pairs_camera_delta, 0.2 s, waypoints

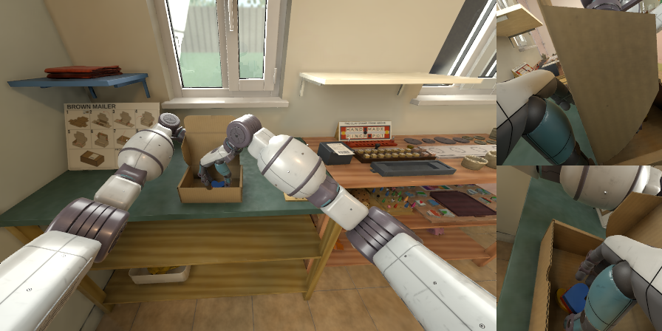R -119 67 655, 3 82 57, -91 -21 35, 62, tips 21 17 153, 30 99 154, 6 100 155. L -146 9 732, 34 90 26, -94 32 11, 116, tips 21 10 153, 30 -126 155, 6 -126 154. Base. Head -3 33. Camera 445, 0 -84 -54

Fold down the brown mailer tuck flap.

R: position x=-1 y=-19 z=-15 grip=-10 thumb thumb_x=+0 thumb_y=+6 thumb_z=+0 index index_x=-1 index_y=-5 index_z=+0 middle middle_x=+0 middle_y=-5 middle_z=+0 | L: grip=-1 thumb thumb_x=+0 thumb_y=-1 thumb_z=+0 index index_x=+0 index_y=+0 index_z=+0 middle middle_x=+0 middle_y=+0 middle_z=+0 | head pan=+0.1 tilt=+0.2
